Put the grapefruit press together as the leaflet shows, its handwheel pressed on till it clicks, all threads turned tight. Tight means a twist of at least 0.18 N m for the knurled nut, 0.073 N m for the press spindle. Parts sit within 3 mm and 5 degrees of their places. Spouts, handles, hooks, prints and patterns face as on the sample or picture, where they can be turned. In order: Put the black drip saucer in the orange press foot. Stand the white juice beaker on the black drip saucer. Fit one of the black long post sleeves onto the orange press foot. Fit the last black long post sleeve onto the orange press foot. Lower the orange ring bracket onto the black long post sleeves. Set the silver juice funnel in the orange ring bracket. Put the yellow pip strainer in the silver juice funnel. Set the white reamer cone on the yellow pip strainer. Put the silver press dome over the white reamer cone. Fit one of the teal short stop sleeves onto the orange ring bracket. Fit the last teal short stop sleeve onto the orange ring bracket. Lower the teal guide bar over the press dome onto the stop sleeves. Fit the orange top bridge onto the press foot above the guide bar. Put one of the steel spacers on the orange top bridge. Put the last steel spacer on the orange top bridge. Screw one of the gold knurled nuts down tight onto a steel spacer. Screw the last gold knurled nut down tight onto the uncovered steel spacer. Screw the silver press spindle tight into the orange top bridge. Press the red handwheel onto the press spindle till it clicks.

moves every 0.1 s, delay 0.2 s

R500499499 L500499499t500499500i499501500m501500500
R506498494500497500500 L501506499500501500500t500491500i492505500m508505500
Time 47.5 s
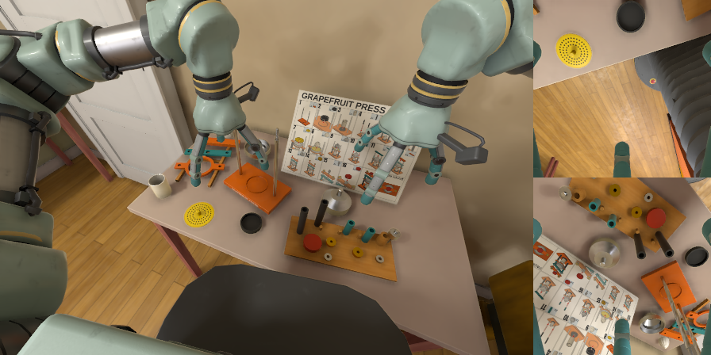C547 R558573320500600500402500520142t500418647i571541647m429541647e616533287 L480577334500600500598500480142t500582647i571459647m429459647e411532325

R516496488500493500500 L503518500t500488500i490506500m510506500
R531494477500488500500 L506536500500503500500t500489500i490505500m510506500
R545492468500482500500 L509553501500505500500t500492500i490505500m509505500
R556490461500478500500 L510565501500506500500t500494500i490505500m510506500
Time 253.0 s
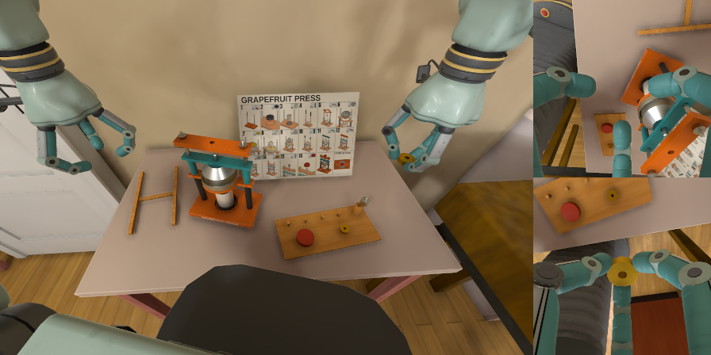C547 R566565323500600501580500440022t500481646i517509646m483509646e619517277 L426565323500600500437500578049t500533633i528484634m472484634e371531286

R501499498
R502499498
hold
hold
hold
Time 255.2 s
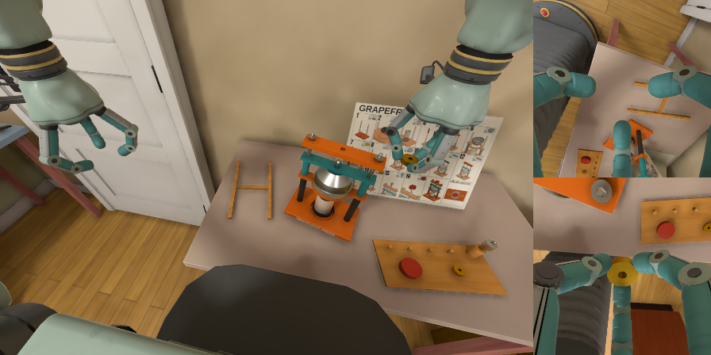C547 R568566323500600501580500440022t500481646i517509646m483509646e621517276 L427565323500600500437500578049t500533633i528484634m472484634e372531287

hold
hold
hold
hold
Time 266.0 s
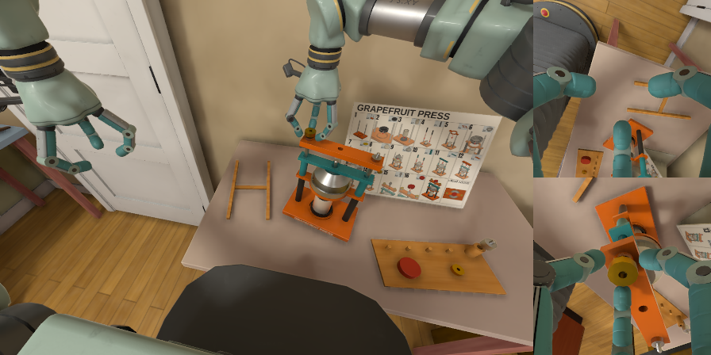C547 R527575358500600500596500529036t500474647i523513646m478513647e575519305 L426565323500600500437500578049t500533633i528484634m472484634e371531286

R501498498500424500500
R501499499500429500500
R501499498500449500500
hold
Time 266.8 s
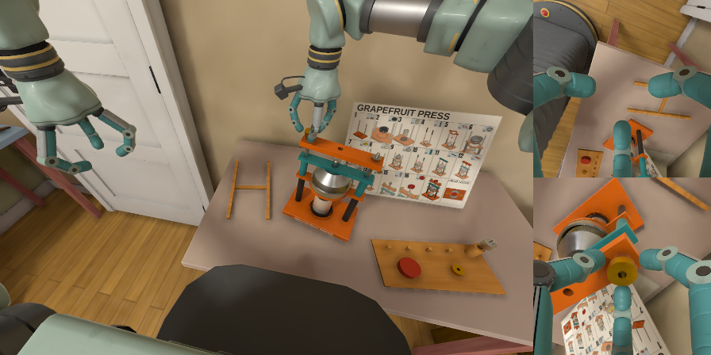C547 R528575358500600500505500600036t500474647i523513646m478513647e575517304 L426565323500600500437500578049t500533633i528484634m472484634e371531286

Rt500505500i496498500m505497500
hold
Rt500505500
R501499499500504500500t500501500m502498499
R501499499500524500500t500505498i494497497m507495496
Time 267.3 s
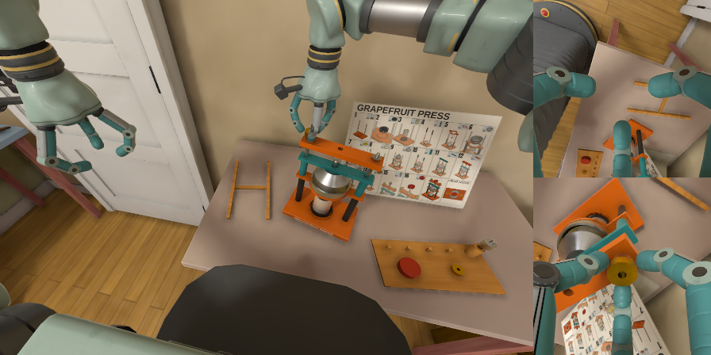C547 R528575358500600500506500600028t500478647i520511646m481511647e574517304 L426565323500600500437500578049t500533633i528484634m472484634e371531286

R501499499500547500500t500507497i491495496m510494495
R501499498500566500500t500504498i496498498m505497497e500508503
R501498498500573500500t500505498i495497498m507495497
R501498498500575500500t500507497i493496497m509494496
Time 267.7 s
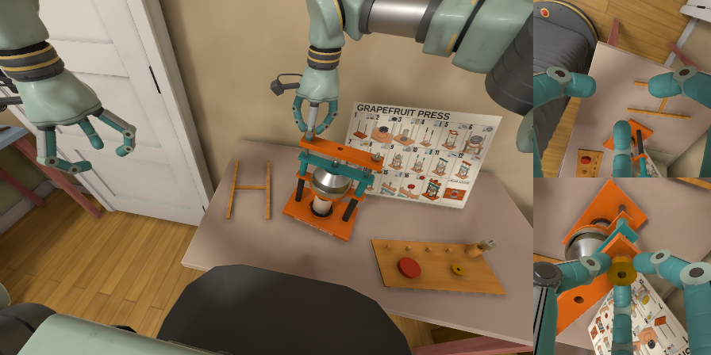C547 R528575358500600500536500593023t500480646i517510645m483510646e574517304 L426565323500600500437500578049t500533633i528484634m472484634e371531286

R501498498501575500500t500508497i490495496m511493495
R500498498501575500500t500510496i489494495m512492494
R500498498501575500500t500511495i487493494m513491493
R500498498500575500500
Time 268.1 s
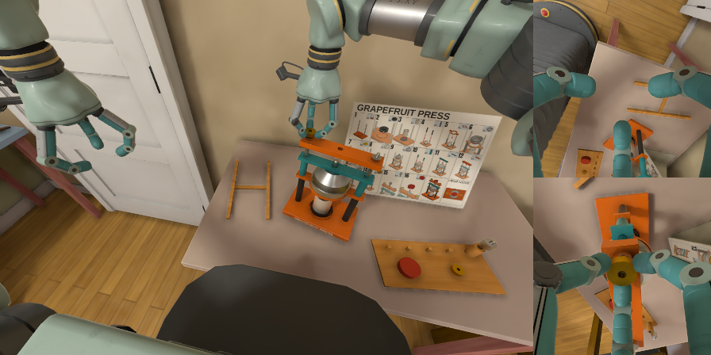C547 R528575358500600500590500543023t500480646i517510645m484510646e575519305 L426565323500600500437500578049t500533633i528484634m472484634e371531286

R501498499500575500500t500510495i488494494m512491493
R501498499500575500500t500509496i489494495m511492494e499509503
R501498498500575500500
R501498498501575500500
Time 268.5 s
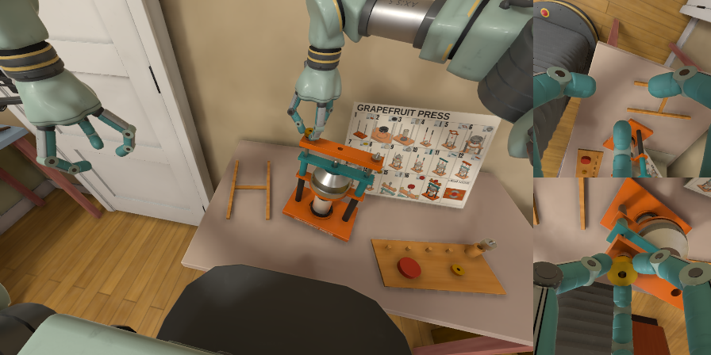C547 R528575358500600500586500449022t500481646i517510645m484510646e575520305 L426565323500600500437500578049t500533633i528484634m472484634e371531286

R501499498500575500500
R501499498500575500500t500508496i490494495
R501499498500576500500m510492495
R501498498500576500500i490495495
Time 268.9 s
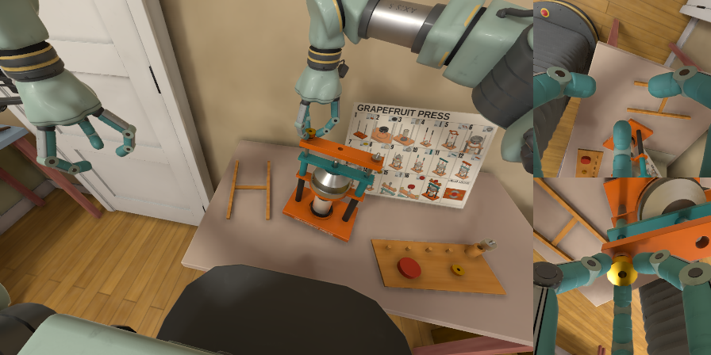C547 R528575358500600500517500401022t500481646i517510645m484510646e576523306 L426565323500600500437500578049t500533633i528484634m472484634e371531286

R501498498500575500500t500509496i489494494m511492494e498512504
R501498499500575500500
R501499499500575500500t500510496i488494494m513492493
R501498498500575500500m513491493
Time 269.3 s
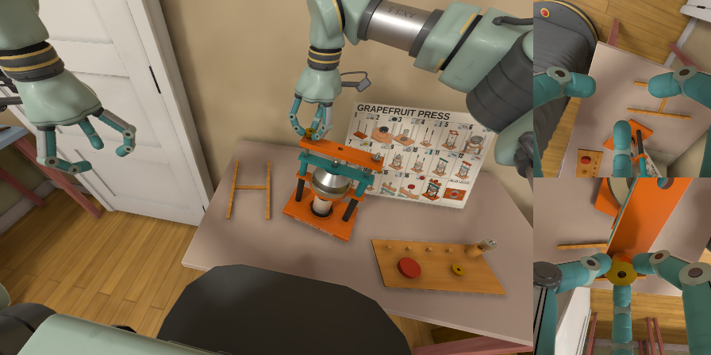C547 R528575358500600500435500424022t500480646i517509645m483509646e576525307 L426565323500600500437500578049t500533633i528484634m472484634e371531286

R501498498500575500500i488493494
R501498498500575500500
R501499498500575500500
R501498498500575500500i489494495m512492494
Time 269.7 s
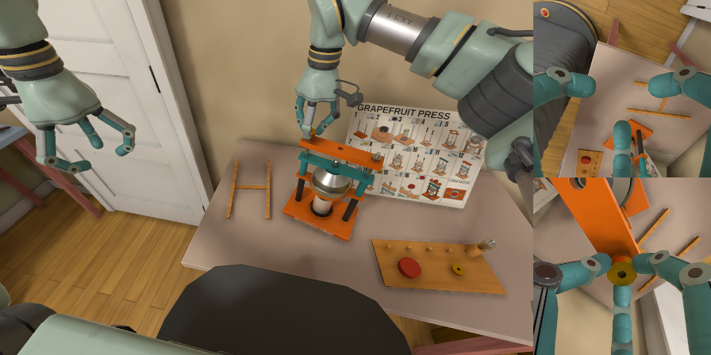C547 R528575358500600500400500500022t500481646i517509645m484509646e577528308 L426565323500600500437500578049t500533633i528484634m472484634e371531286

R501498498500575500500e495514505
R501498498500575500500
R501499498500571500500
R501499498500551500500t500508496i490494495m510492494
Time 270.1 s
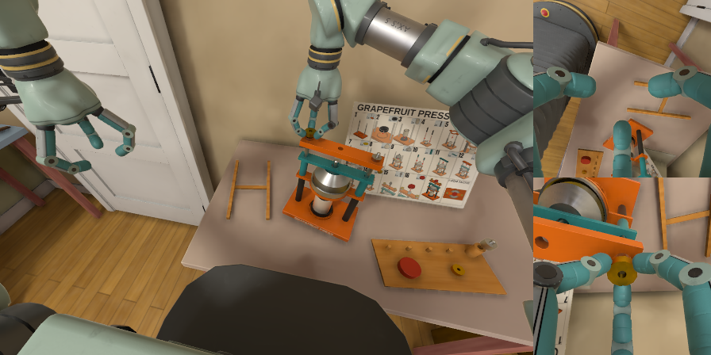C547 R528575358500600500436500577022t500481646i517510645m484510646e576532309 L426565323500600500437500578049t500533633i528484634m472484634e371531286

R500498498500528500500
Rt500506497i493495496m508494496
Rt500505498i494496497m506495497
Rt500506498i493496497m508494496
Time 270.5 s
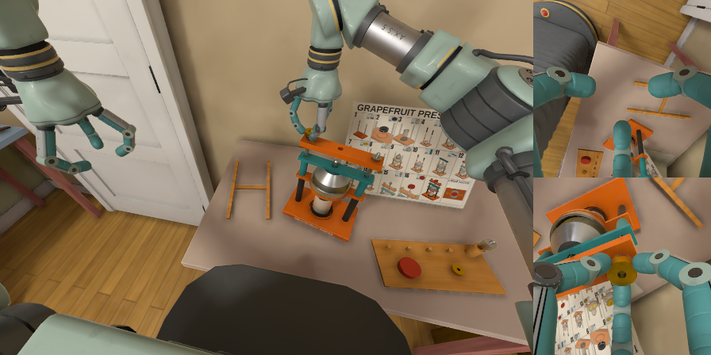C547 R528575358500600500486500599022t500480646i517509645m483509646e576536310 L426565323500600500437500578049t500533633i528484634m472484634e371531286

Rt500507497
hold
Rt500505498i494497497m506495497
Rt500502499i498499499m502498499
Rt500499500i501500500m499500500
Rt500498500i502501500m498501500
R501499498500495500500t500496500i503501500m498501500
R501499498500475500500i503501500m498501500
R502499499500452500500i502501500
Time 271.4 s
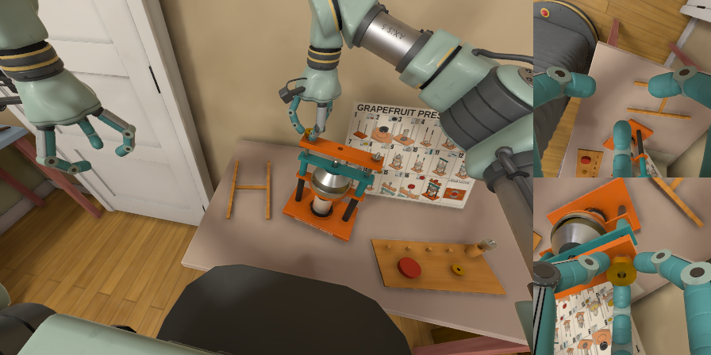C547 R527575358500600500487500599027t500478646i518510645m481511647e576536310 L426565323500600500437500578049t500533633i528484634m472484634e371531286

R502499499500435500500m498501500
R502499499501428500500t500499501i501501501m498501500
R501499498500426500500i502501501m498501500e499492498
R501498498500425500500t500499500i502501501
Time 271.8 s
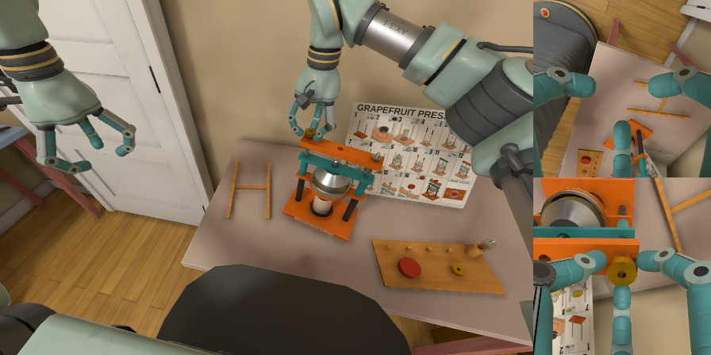C547 R528575358500600500447500585032t500476646i521511645m479512647e576533309 L426565323500600500437500578049t500533633i528484634m472484634e371531286

R500499498500425500500t500499500
R500499499500425500500i501501500
R501499499500425500500
R501498498500425500500
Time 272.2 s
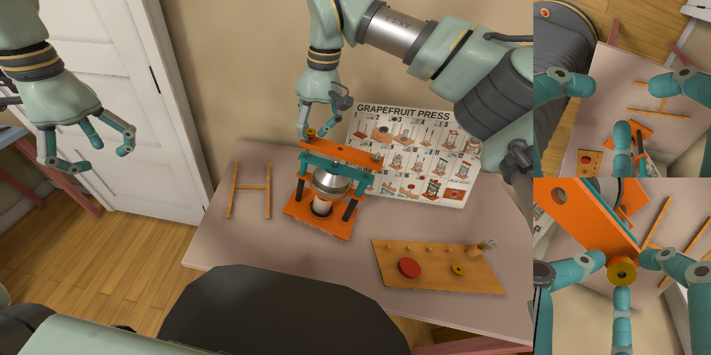C547 R528575358500600500400500504035t500474647i522512647m477513647e576530308 L426565323500600500437500578049t500533633i528484634m472484634e371531286

R501498498500425500500
R501498498500425500500
R501499498500425500500
R501499499500424500500e497496499
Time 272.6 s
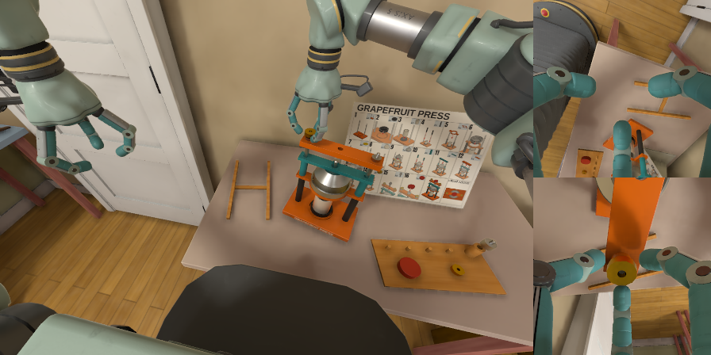C547 R528575358500600500425500434036t500474647i523513646m477513647e576526307 L426565323500600500437500578049t500533633i528484634m472484634e371531286

R501499499500424500500
R501499498500425500500
R501498498500425500500
R500498498500425500500
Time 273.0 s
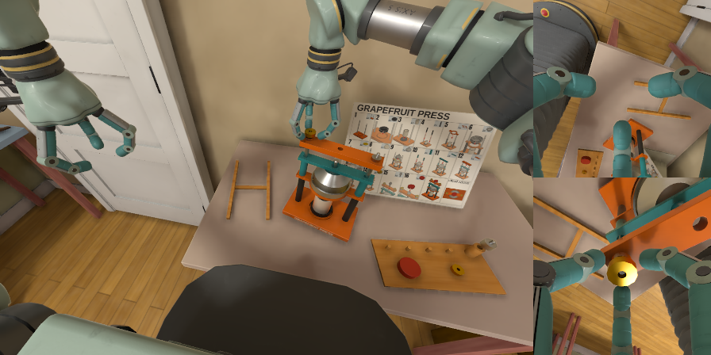C547 R528575358500600500514500401036t500474647i523513646m477513647e576524306 L426565323500600500437500578049t500533633i528484634m472484634e371531286

R501499498500425500500
R501499499500425500500
R501499499500425501500
R501498499500425500500
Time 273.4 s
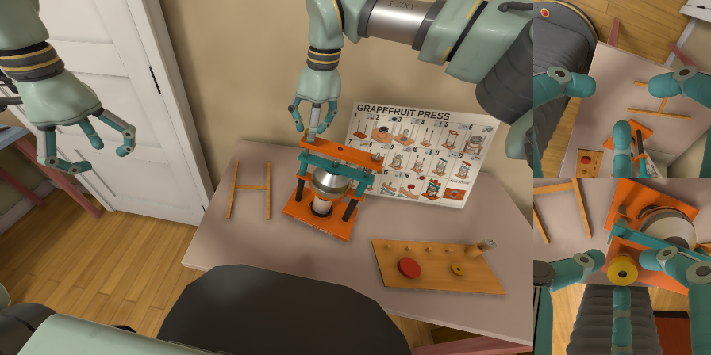C547 R528575358500600500585500447036t500474647i523513646m477513647e575521306 L426565323500600500437500578049t500533633i528484634m472484634e371531286

R501499498500425500500
R501499498500425500500
R501499498500424500500
R501498498500424500500e497501501
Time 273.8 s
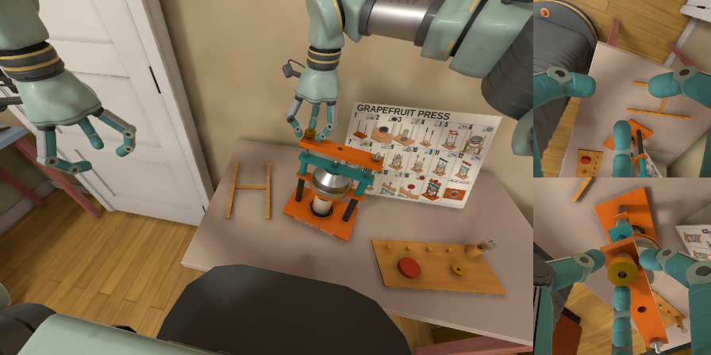C547 R528575358500600500595500531036t500474647i523513646m477513647e575519305 L426565323500600500437500578049t500533633i528484634m472484634e371531286

R501498499500425500500
R501499498500429500500
R501499499500449500500
hold
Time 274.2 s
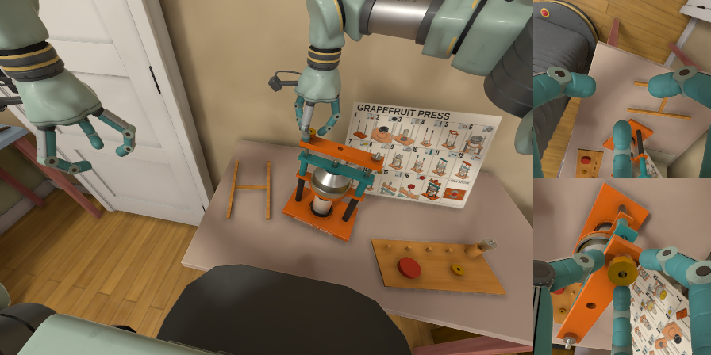C547 R528575358500600500547500588036t500474647i523513646m477513647e575518305 L426565323500600500437500578049t500533633i528484634m472484634e371531286

R501499498500491500500
hold
hold
hold
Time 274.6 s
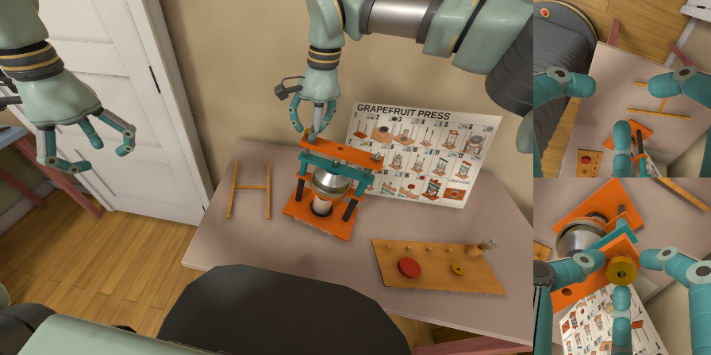C547 R528575358500600500504500600036t500474647i523513646m477513647e575517304 L426565323500600500437500578049t500533633i528484634m472484634e371531286

Rt500505500i496498500m505498500
hold
Rt500505500i496498500m505498500
R501499498500505500500t500502499i498499499m502499499
R501499498500524500500t500505498i494496497m507496497
R501499498500547500500t500507497i492495496m509494496
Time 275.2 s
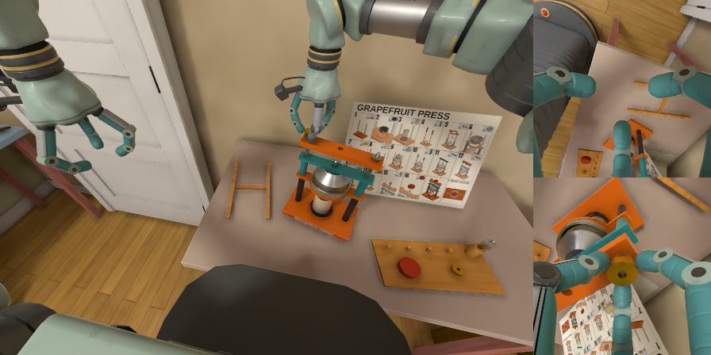C547 R528575358500600500504500600027t500479647i519511646m481511647e575517304 L426565323500600500437500578049t500533633i528484634m472484634e371531286

R500498498500565501500t500506498i493496497m507495497
R500498498500573501500t500507498i491497497m508494496
R501498498500575500500t500507497i490496496m509493495
R501498499500575500500t500508496i489495495m510492494
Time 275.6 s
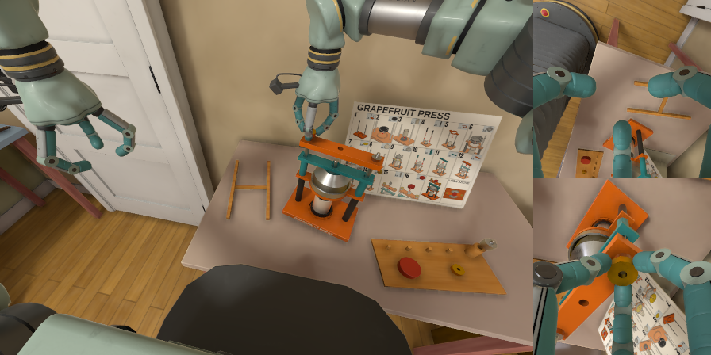C547 R528575358500600500545500589024t500481646i518509645m484511646e575518304 L426565323500600500437500578049t500533633i528484634m472484634e371531286

R501498499500575500500i488495495
R501498498501576500500t500509496m511492494e500508504
R501498498501576500500
R501498498500576500500i488495494
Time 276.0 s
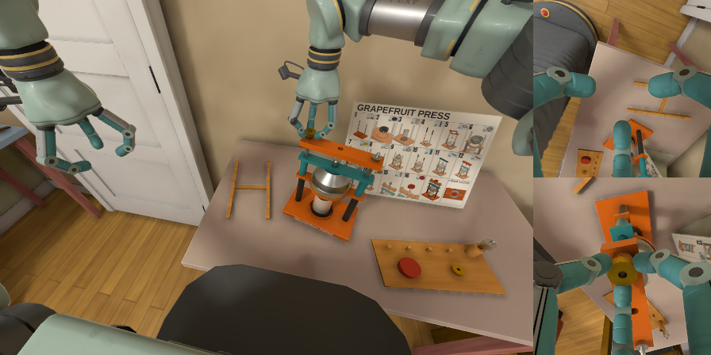C547 R528575358500600500597500524023t500481646i518509645m484510646e575519305 L426565323500600500437500578049t500533633i528484634m472484634e371531286

R501498498500575500500
R501498498500575500500
R500498498500575500500
R501498498500575500500
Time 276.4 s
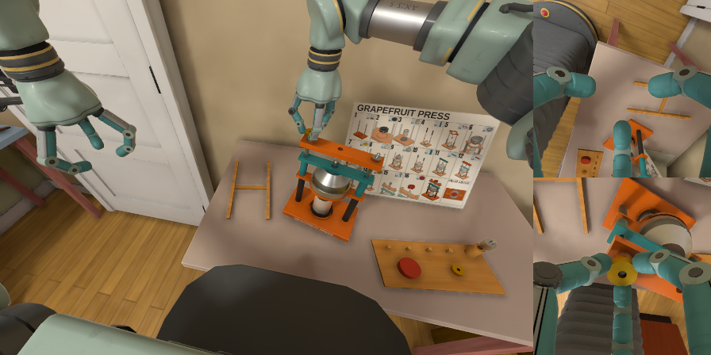C547 R528575358500600500580500440023t500481646i517509645m484510646e576521306 L426565323500600500437500578049t500533633i528484634m472484634e371531286

R500498498500575500500
R500498498500575500500e498511504
R500498498500576500500
R500498498500576500500
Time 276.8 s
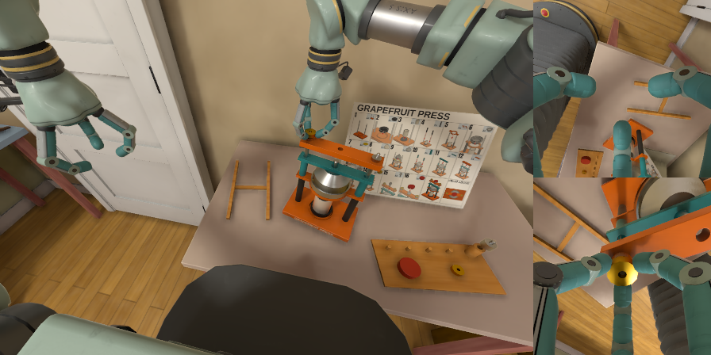C547 R528575358500600500507500400023t500481646i517509645m484510646e576523306 L426565323500600500437500578049t500533633i528484634m472484634e371531286

R500498498500575500500
R500498498500575500500
R501498498500575500500
R501498498500575500500
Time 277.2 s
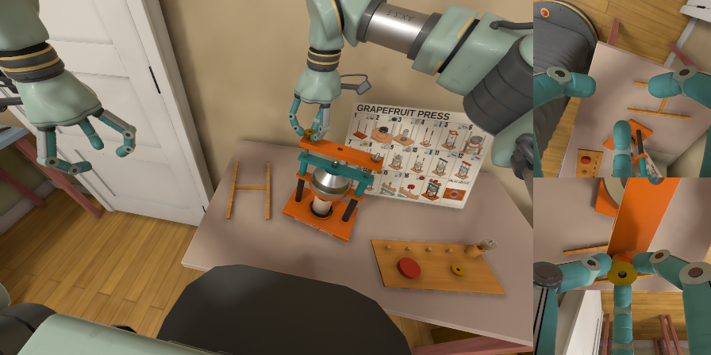C547 R527576358500600500435500424023t500481646i517509645m484510646e576526307 L426565323500600500437500578049t500533633i528484634m472484634e371531286

R500498498500575500500i488496495m510491494
R500498498500575500500e496514504
R501499498500576500500
R501499498500576500500
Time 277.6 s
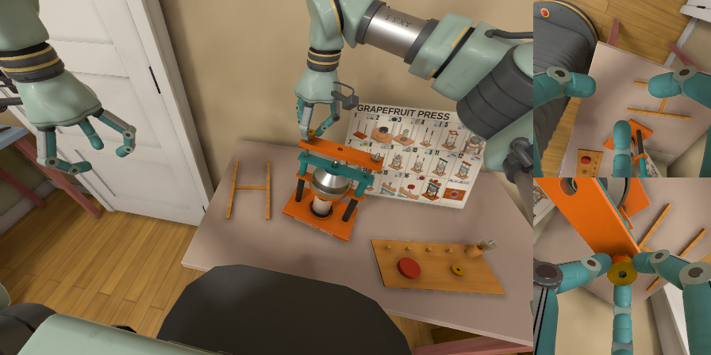C547 R528576358500600500401500511023t500481646i517509645m484510646e576529308 L426566323500600500437500578049t500533633i528484634m472484634e371531286

R501498498500575500500
R501498498500571500500
R501498498500551500500i490496495m511493494e496513503
hold
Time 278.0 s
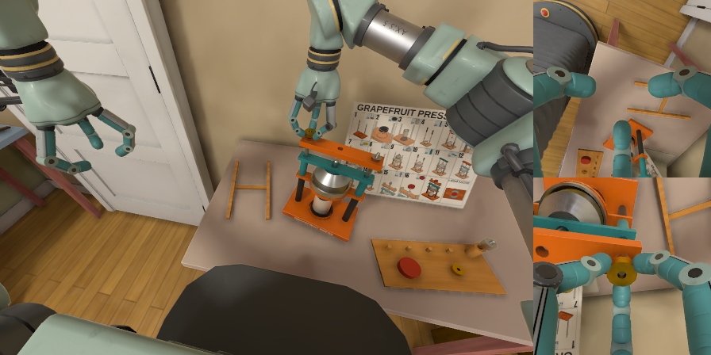C547 R527575358500600500436500577023t500481646i517510645m483509646e576533309 L426565323500600500437500578049t500533633i528484634m472484634e371531286

R501498498501509500500
hold
hold
R501498499500500500500
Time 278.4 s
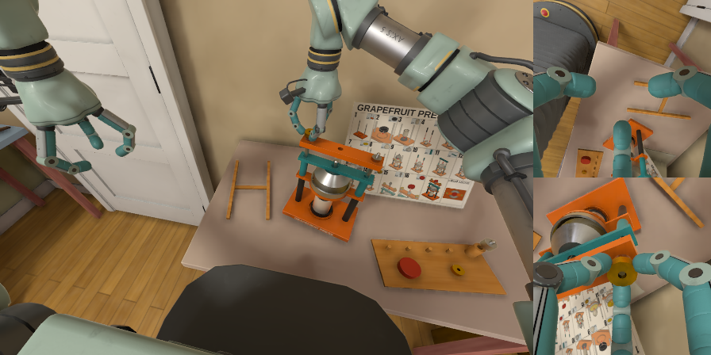C547 R528575358500600500486500599023t500481646i517510645m483510646e576537310 L426565323500600500437500578049t500533633i528484634m472484634e371531286

hold
hold
hold
Ri489495495m512493494
